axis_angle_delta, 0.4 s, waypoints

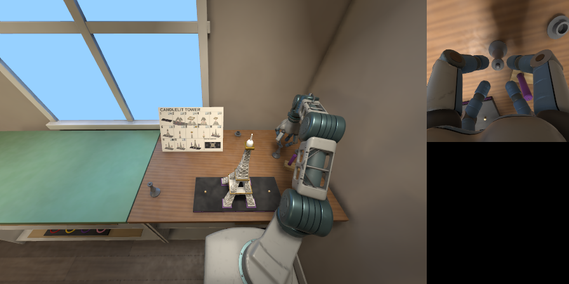R 640 -264 141, 0 0 -100, -87 -50 0, 46, tips 0 -32 157, 32 0 157, 0 32 157, -32 0 157. Base. Head 0 45. Camera 21 163 754, 71 0 -71, 0 -100 0

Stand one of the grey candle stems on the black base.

position: 0.0 0.0 -5.8; rotation: -0.12 -0.31 0.94 0.3; gripper: 4.6; thumb: 0.0 0.0 0.0; index: 0.0 0.0 0.0; middle: 0.0 0.0 0.0; ring: 0.0 0.0 -0.1
base: 0.0 0.0 0.0
